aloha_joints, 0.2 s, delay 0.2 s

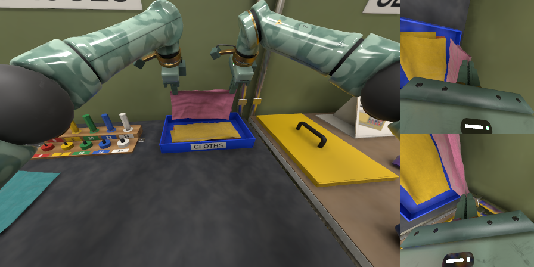R joints 136 21 -92 57 -125 98 -83, 790 -182 158, 50 -1 -87, 87 0 50, 2. L joints 133 -4 -84 34 109 -101 -20, 794 35 160, 50 0 -86, 86 0 50, 2. Torso joints 76. Base. Head -6 36. Camera 292 -9 317, 81 -8 -58, -10 -100 0
[2.321, -0.069, -1.462, 0.600, 1.903, -1.766, -0.357, 0.02, 2.366, 0.366, -1.599, 1.001, -2.182, 1.715, -1.447, 0.02, 0.076, 0.000, 0.000, 0.000, -0.098, 0.620]

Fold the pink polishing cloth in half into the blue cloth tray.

[2.296, -0.016, -1.475, 0.715, 1.885, -1.757, -0.295, 0.00, 2.344, 0.400, -1.599, 1.076, -2.197, 1.698, -1.392, 0.00, 0.076, 0.000, 0.000, 0.000, -0.098, 0.620]
